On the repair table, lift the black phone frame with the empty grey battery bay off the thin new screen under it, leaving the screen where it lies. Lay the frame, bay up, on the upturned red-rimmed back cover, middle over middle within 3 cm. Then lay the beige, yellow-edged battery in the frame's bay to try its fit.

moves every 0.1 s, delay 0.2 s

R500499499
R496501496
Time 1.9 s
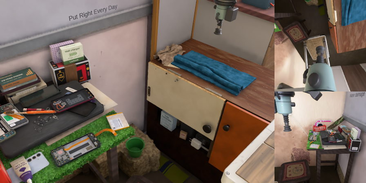C538 R566591438500600500574500568040e571458394

R489503492
R479507486
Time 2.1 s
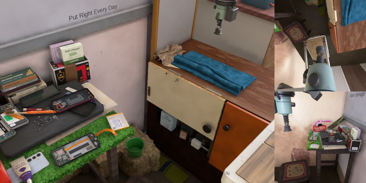C538 R566591438500600500574500568040e571458394

R469511480
R462514475
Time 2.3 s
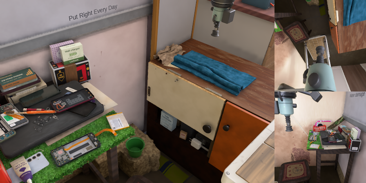C538 R562592436500600500574500568040e570459394

R459515473
R457516472
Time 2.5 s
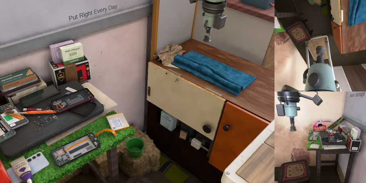C538 R554595431500600500574500568040e564460392

R457515472
R456515472
